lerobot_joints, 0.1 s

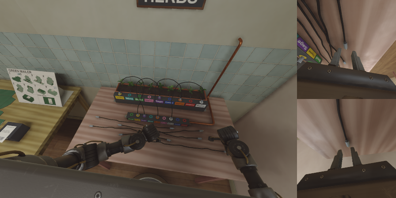R joints 0 26 -10 97 -5 -102 -75, 384 -459 46, -9 -47 -88, 100 -2 -9, 26. L joints 20 10 -67 93 15 -111 -60, 386 109 45, 12 40 -91, -95 31 0, 32. Torso joints 932. Base. Camera 125 10 802, 62 8 -78, 12 -99 0
{"right_j1.pos": -0.4, "right_j2.pos": 26.0, "right_j3.pos": -10.5, "right_j4.pos": 96.6, "right_j5.pos": -5.2, "right_j6.pos": -101.8, "right_j7.pos": -75.4, "right_grip.pos": 24, "left_j1.pos": 20.0, "left_j2.pos": 9.9, "left_j3.pos": -67.5, "left_j4.pos": 93.0, "left_j5.pos": 14.9, "left_j6.pos": -110.7, "left_j7.pos": -60.3, "left_grip.pos": 30, "t1.pos": 931.8, "forward.pos": 0.0, "left.pos": 0.0, "turn_left.pos": 0.0}

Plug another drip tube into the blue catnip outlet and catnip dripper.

{"right_j1.pos": 0.3, "right_j2.pos": 26.1, "right_j3.pos": -11.6, "right_j4.pos": 94.9, "right_j5.pos": -5.6, "right_j6.pos": -100.2, "right_j7.pos": -75.1, "right_grip.pos": 24, "left_j1.pos": 21.6, "left_j2.pos": 9.3, "left_j3.pos": -70.5, "left_j4.pos": 90.0, "left_j5.pos": 13.8, "left_j6.pos": -109.6, "left_j7.pos": -58.5, "left_grip.pos": 30, "t1.pos": 931.8, "forward.pos": 0.0, "left.pos": 0.0, "turn_left.pos": 0.0}
